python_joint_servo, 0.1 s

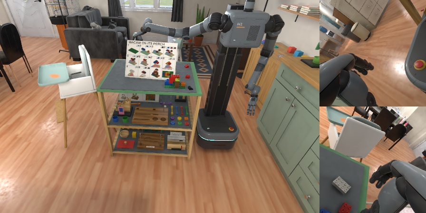R joints -46 37 81 71 34 -68 29, -194 -842 981, -1 0 -100, -35 -94 0, 59, tips 17 9 124, 27 85 125, 6 85 125, -13 40 67. L joints -28 23 -46 55 42 30 -40, 112 261 462, 20 14 -97, -85 52 -9, 96, tips 17 13 122, 29 -106 123, 6 -107 125, -18 -107 121. Torso joints 697. Base. Camera 1532 -633 1520, -81 1 -59, -1 100 2
right.servo_j([-0.811, 0.653, 1.406, 1.237, 0.589, -1.194, 0.500])
right.gripper.move(0.059)
right.move_thumb(0.017, 0.009, 0.124)
right.move_index(0.027, 0.085, 0.125)
right.move_middle(0.006, 0.085, 0.125)
right.move_ring(-0.013, 0.040, 0.067)
left.servo_j([-0.488, 0.408, -0.798, 0.961, 0.737, 0.518, -0.705])
left.gripper.move(0.096)
left.move_thumb(0.017, 0.013, 0.122)
left.move_index(0.029, -0.106, 0.123)
left.move_middle(0.006, -0.107, 0.125)
left.move_ring(-0.018, -0.107, 0.121)
torso.move(0.697)
base.move(0.000, 0.000, 0.000)

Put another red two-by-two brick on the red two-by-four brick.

right.servo_j([-0.801, 0.647, 1.395, 1.226, 0.582, -1.176, 0.500])
right.move_index(0.027, 0.084, 0.125)
right.move_middle(0.006, 0.084, 0.125)
left.servo_j([-0.487, 0.407, -0.799, 0.959, 0.738, 0.519, -0.704])
